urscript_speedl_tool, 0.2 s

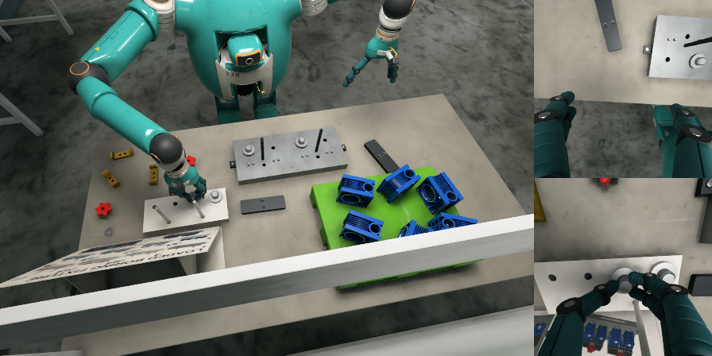R -241 751 377, 0 100 -1, 99 0 17, 12, tips 0 -14 144, 12 15 146, -12 15 146. L 319 601 706, 1 100 0, -99 1 -17, 126, tips 0 75 145, 12 -74 147, -12 -74 147. Base. Camera 822, -1 87 50, 100 1 0

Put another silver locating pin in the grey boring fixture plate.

speedl(in_tool([0.020, 0.013, -0.123, 0.00, 0.00, 0.00]), a=5) # right
rq_move(254) # right
set_thumb([0.000, 0.006, -0.006]) # right
set_index([0.000, -0.005, -0.005]) # right
set_middle([0.000, -0.005, -0.005]) # right
speedl(in_tool([0.000, 0.000, 0.000, 0.00, 0.00, 0.00]), a=5) # left
rq_move(0) # left
set_thumb([0.000, 0.000, 0.000]) # left
set_index([0.000, 0.000, 0.000]) # left
set_middle([0.000, 0.000, 0.000]) # left
set_base([0.000, 0.000, 0.00])
